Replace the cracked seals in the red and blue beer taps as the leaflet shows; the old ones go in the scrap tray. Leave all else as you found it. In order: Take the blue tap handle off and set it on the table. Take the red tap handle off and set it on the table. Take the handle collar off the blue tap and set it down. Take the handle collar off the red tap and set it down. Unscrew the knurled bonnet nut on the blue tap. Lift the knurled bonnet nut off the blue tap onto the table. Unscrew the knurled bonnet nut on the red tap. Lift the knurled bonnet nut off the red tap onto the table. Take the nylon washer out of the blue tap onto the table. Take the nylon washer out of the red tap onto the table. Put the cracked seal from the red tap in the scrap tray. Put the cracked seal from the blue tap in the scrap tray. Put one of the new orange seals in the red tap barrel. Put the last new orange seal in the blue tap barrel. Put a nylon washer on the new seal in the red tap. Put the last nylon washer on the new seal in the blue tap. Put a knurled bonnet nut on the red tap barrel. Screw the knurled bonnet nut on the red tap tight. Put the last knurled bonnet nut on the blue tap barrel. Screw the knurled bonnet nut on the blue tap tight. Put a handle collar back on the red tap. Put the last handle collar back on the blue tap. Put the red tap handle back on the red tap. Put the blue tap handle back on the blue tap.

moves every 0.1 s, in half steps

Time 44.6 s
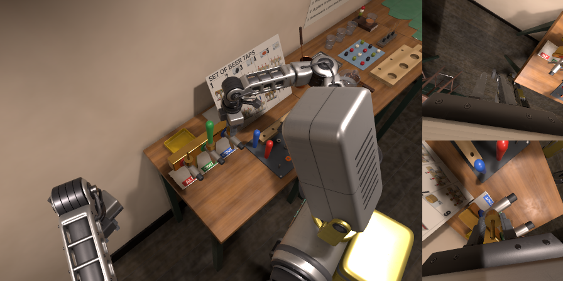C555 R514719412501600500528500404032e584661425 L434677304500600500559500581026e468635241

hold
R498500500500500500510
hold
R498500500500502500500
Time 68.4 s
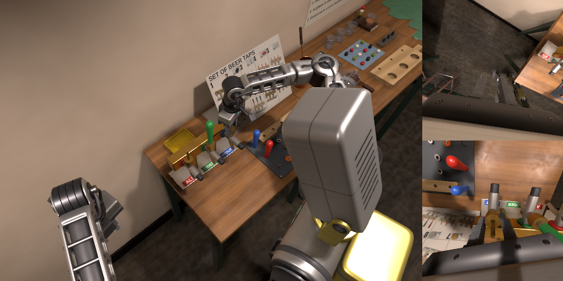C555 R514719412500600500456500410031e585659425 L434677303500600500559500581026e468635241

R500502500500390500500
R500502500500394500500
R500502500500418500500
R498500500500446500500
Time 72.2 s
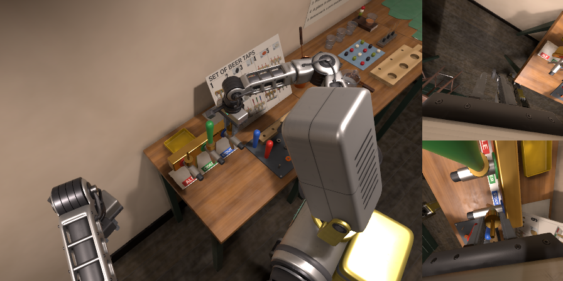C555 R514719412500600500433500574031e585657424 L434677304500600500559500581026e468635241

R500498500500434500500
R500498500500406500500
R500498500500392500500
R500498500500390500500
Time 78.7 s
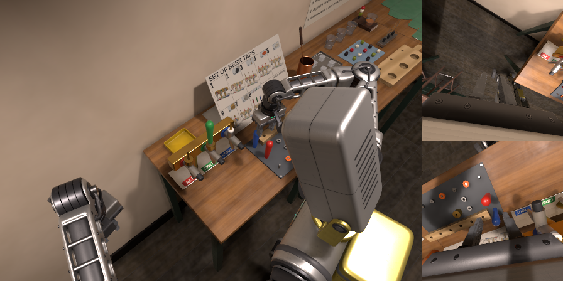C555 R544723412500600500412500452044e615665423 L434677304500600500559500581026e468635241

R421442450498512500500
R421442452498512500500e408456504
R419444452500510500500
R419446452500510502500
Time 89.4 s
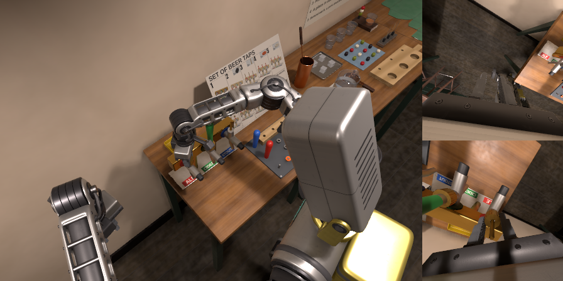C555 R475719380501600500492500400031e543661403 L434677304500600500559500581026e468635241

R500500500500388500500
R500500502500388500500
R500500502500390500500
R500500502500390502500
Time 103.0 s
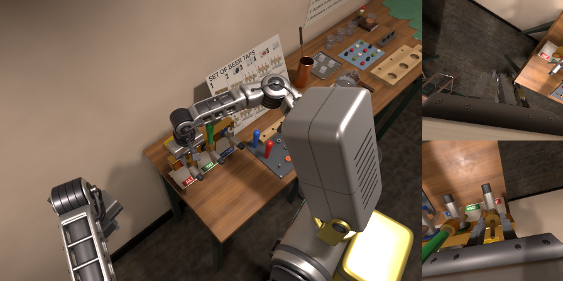C555 R475719380500600500429500430031e543660404 L434677304500600500559500581026e468635241

R500498500500390500500
R500498500500388500500
R500498500500388500500
R500498500500390500500
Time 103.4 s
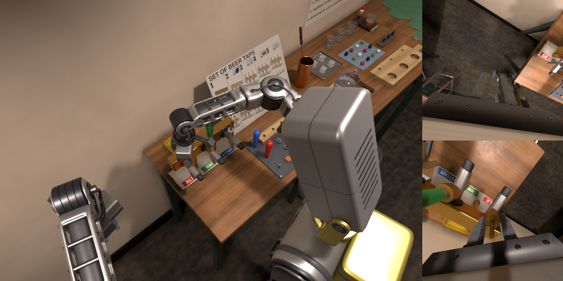C555 R475719380500600500493500400031e543661404 L434677304500600500559500581026e468635241

R500498502500390500500
R500498502500388500500
R500500502502388500500
R500500502500390500500
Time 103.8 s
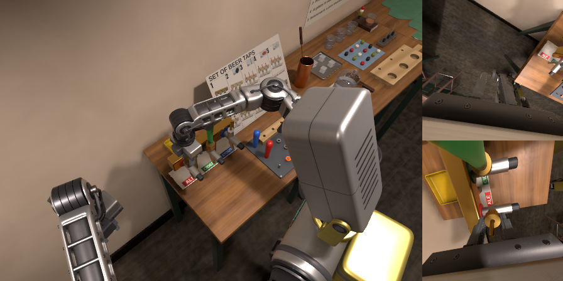C555 R475719380501600500575500434031e543663404 L434677303500600500559500581026e468635241

R500500502500390500500e502496500
R500500502500388502500
R500500502500388500500
R500500502500390500500
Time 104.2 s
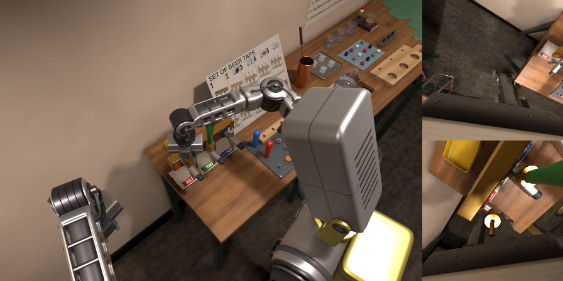C555 R475719380500600500600500500031e543663404 L434677303500600500559500581026e468635241

R500500502500390502500
R500500502500388500500
R500500502500388500500
R498500502500390502500
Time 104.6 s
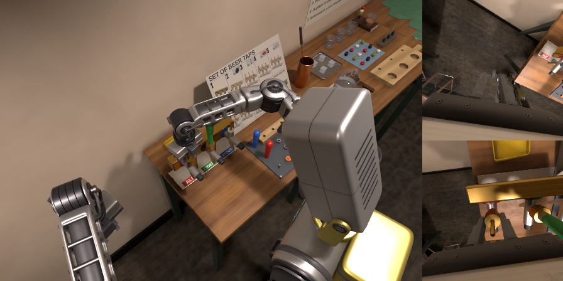C555 R476719380500600500560500580031e543664404 L434677303500600500559500581026e468635241

R498500502500390502500
R498500502500394502500
R498496502500418502500
R500494502500446500500
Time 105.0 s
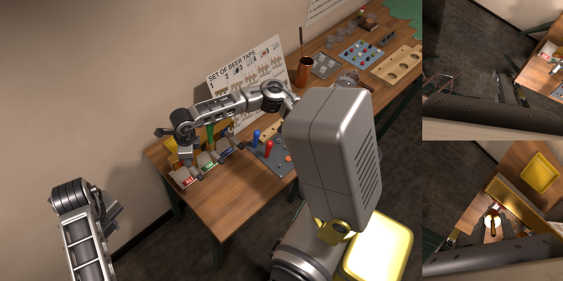C555 R475719380500600500497500600031e543665404 L434677304500600500559500581026e468635241

R500494500502474500500
R498498500
hold
hold
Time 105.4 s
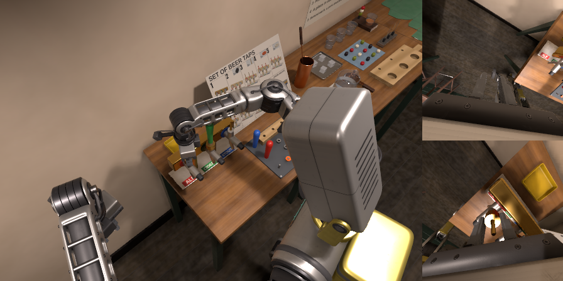C555 R475718380500600500480500598031e543665404 L434677304500600500559500581026e468635241

R500480500
R500454500
R500426500
R502412498
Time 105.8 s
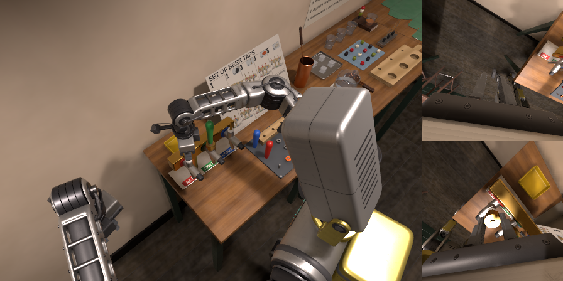C555 R475706380500600500480499598031e543660404 L434677304500600500559500581026e468635241

R510422500500502500500
R524446500498508500500
R555474501498514500500
R584496504500518500500e562490551
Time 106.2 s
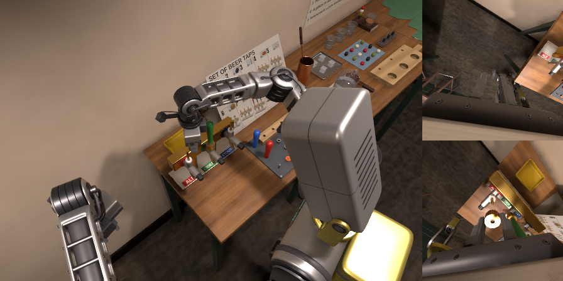C555 R484697380500600500487500599031e548655406 L434677304500600500559500581026e468635241

R602514509500522500500
R607526512500524498500
R606536518498524498500
R604540522498524498500
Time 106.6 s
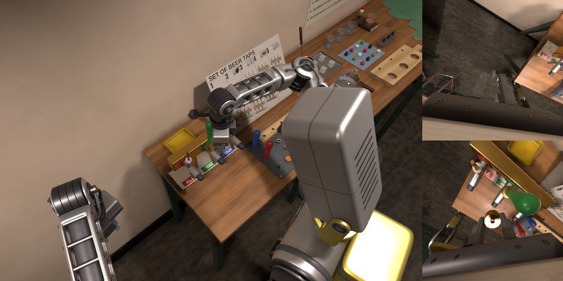C555 R506702383499600500505500600031e565656418 L434677304500600500559500581026e468635241

R603544526500526498500
R601546528500526500500
R598546531498524500500
R597546535498524498500
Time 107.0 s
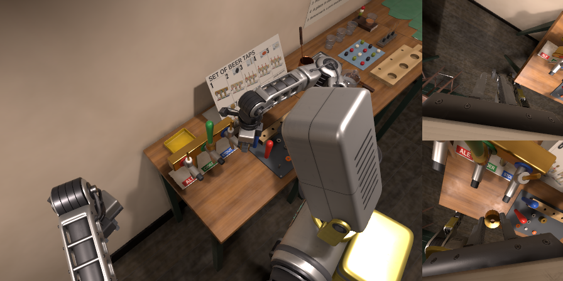C555 R525711388499600500521500598031e587662425 L434677304500600500559500581026e468635241

R595548539500524498500
R592550542500524500500
R590550544500524500500
R588550546500524498500
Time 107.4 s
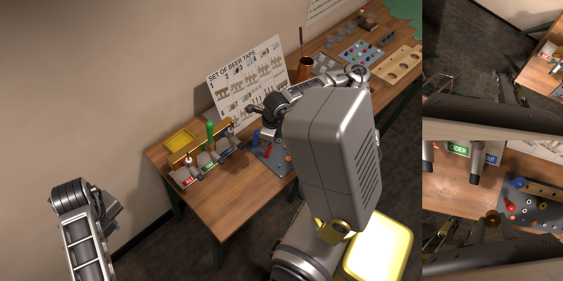C555 R545721397499600500538500592031e612668424 L434677304500600500559500581026e468635241

R587550549500522498500
R585552551500524500500
R582554555500524500500
R578554556500524500500
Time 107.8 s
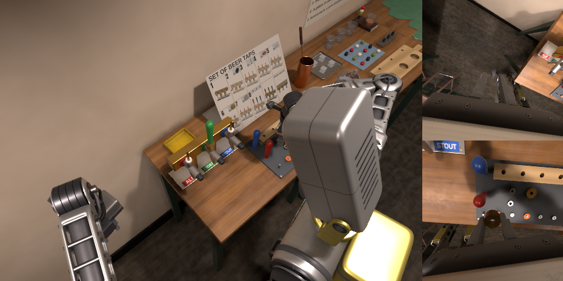C555 R566734410500600500556501583031e635671415 L434677304500600500559500581026e468635241

R575556558500524500500
R573560559502524498500e554502457 Le500500500
R569564559502524498500
R559566557500522500500
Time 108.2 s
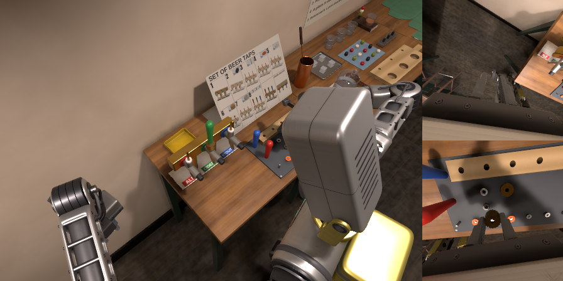C555 R581748422500600500570500572031e647671406 L434677304500600500559500581026e468635241

R547568545500520500500
R529562529502518500500
R514544515
R503526505
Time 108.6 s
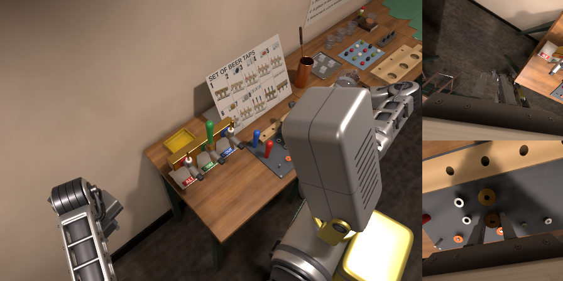C555 R587759427500600500577500564031e647671406 L434677304500600500559500581026e468635241

R500512500500500500500
hold
hold
R500502498500500500511
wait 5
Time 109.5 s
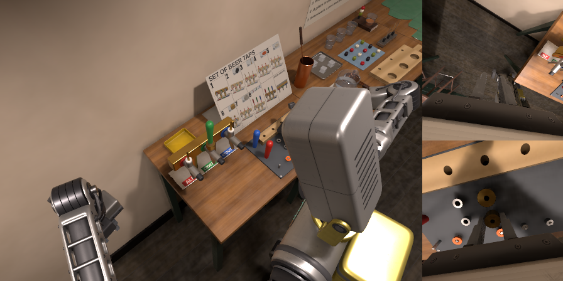C555 R587760427500600501577500564036e647671406 L434677304500600500559500581026e468635241

hold
R498498500
R498490500
R498476502
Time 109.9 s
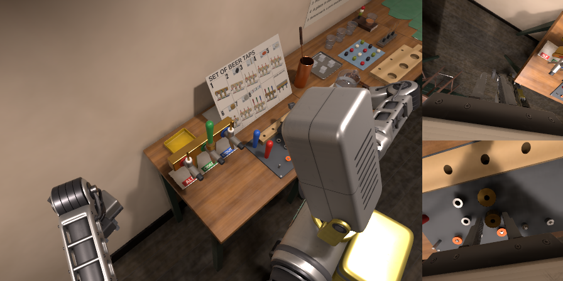C555 R587760427500600501577500564042e647671406 L434677304500600500559500581026e468635241

R490456498
R470436495
R453424488
R439424479
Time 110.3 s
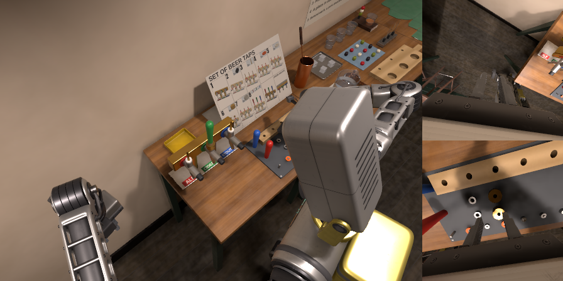C555 R581747426500600501577500564042e647670406 L434677304500600500559500581026e468635241

R428428471
R422432468
R421436466
R419440466
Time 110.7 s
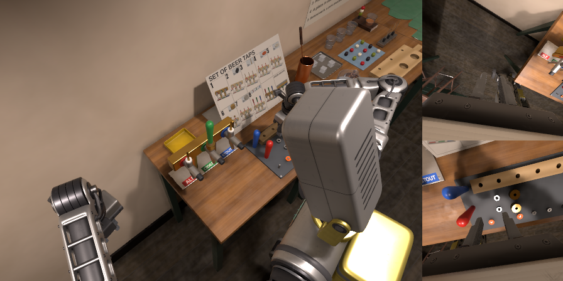C555 R565732420500600501577500564042e636671414 L434677304500600500559500581026e468635241

R416444467
R412446467e410482541 Le500500500
R410450468
R407454472
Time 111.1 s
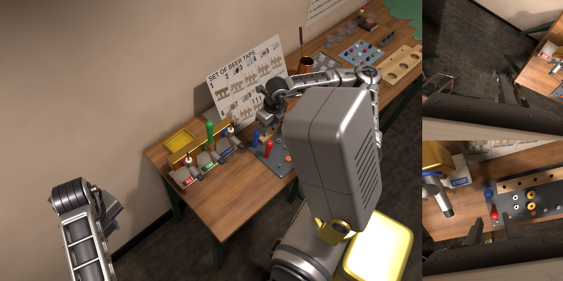C555 R546720413500600501577499564042e617668423 L434677304500600500559500581026e468635241

R402462477
R399470483
R400482491
R404496504
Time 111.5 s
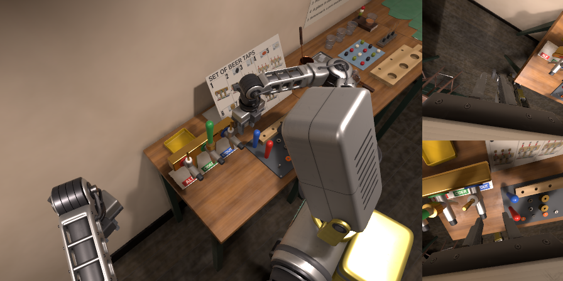C555 R525713409500600501577499564042e594664426 L434677304500600500559500581026e468635241

R427510514e434496495
R457520517e468502497
R482524513500500502500e488502498
R495522507e498506500
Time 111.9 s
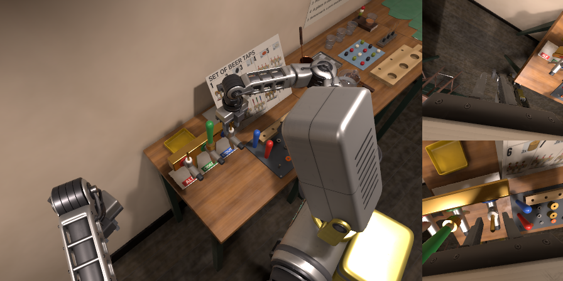C555 R514716412500600500577499564042e584664425 L434677304500600500559500581026e468635241

R500514502e502504500
Re502504500
hold
hold
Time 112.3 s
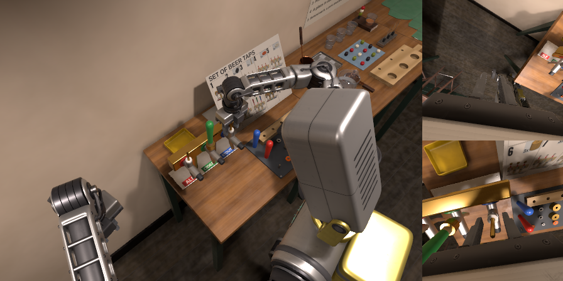C555 R514719412500600500577500564042e585665425 L434677304500600500559500581026e468636241

hold
R500500500500500500460
R500500500500500500460
R500500500500500500466
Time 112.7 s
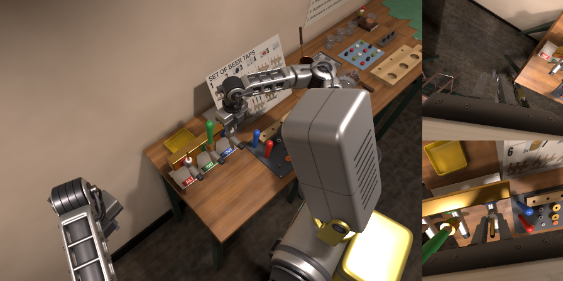C555 R514719412500600500577500564022e585665425 L434677304500600500559500581026e468636241

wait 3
R500490500
R500472500
R500448500
R500424500
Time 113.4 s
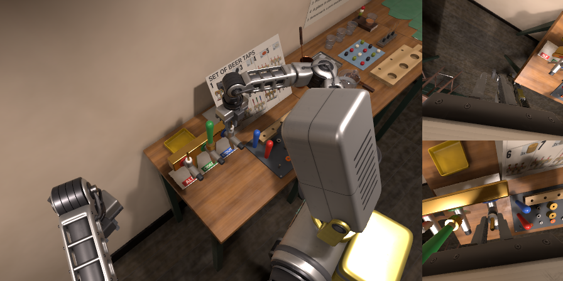C555 R514713412500600500577500564022e585663425 L434677304500600500559500581026e468636241

R504420501
R511436504
R532462514
R560484529
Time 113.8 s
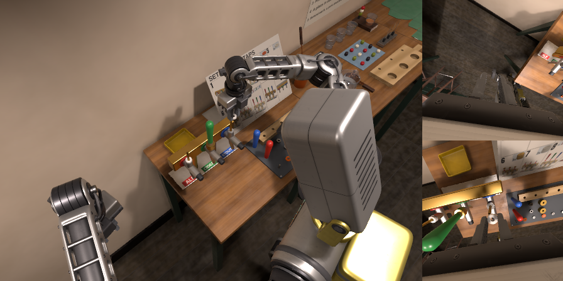C555 R517699413500600500577500564022e587658425 L434677303500600500559500581026e468636241

R579504538500502500500
R588522542
R588538544
R586544545500502498500e591524491
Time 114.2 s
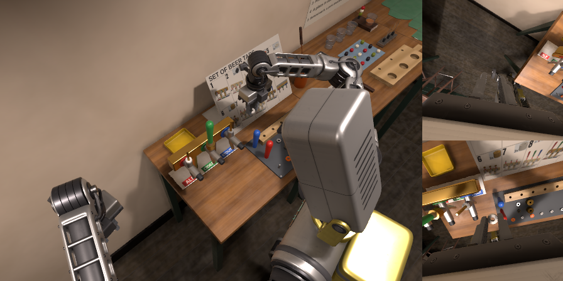C555 R535703422499600500577500564022e606663425 L434677304500600500559500581026e468636241

R584548545e588520485
R582552543
R580556542
R580558542500502500500
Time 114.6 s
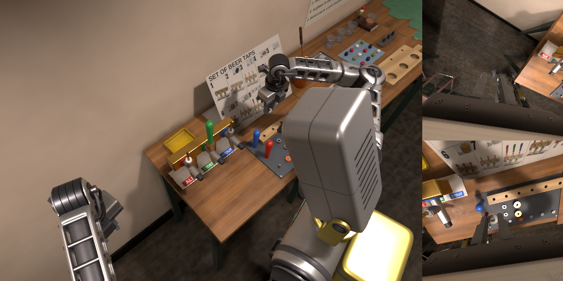C555 R553714431500600500578500563022e624668421 L434677304500600500559500581026e468636241

R578560540
R577562538
R575566537
R573568537500502500500
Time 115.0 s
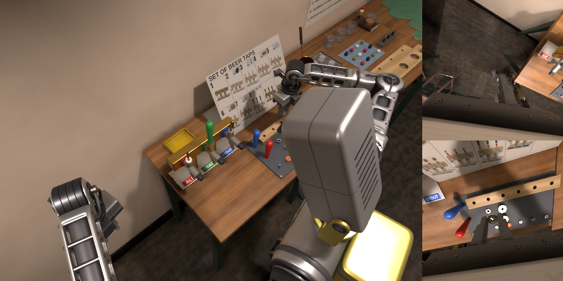C555 R567726438500600500578500562022e637671414 L434677304500600500559500581026e468636241

R572572533
R570574528
R563580521
R555586513500502500500
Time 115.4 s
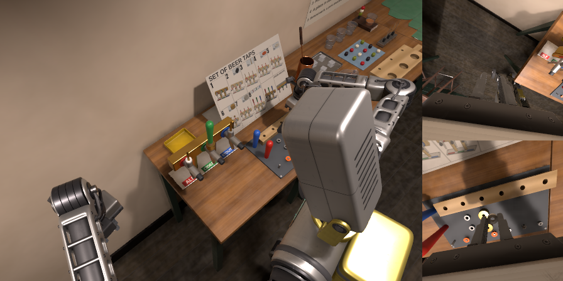C555 R584744445500600500579500562022e644671409 L434677304500600500559500581026e468636241

R539586507
R522576502
R508556499
R502534500
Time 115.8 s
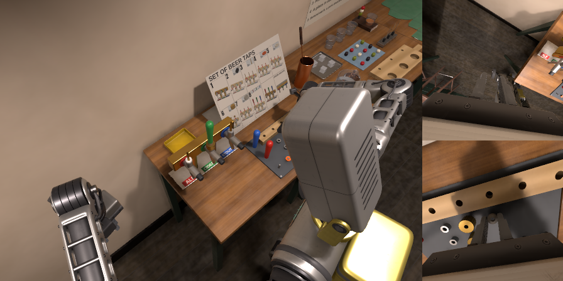C555 R590760446500600500579500561022e643671410 L434677304500600500559500581026e468636241

R500516500
hold
hold
hold
R500502500500502500518
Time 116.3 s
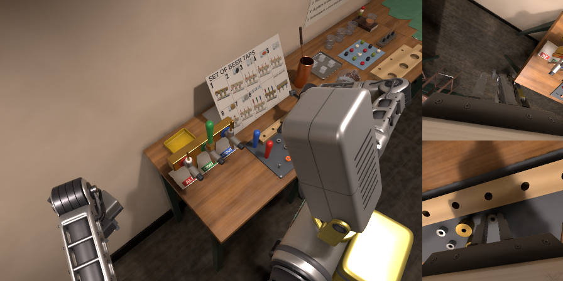C555 R590762446500600500579500561022e642672410 L434677304500600500559500581026e468636241

hold
hold
hold
R498490500
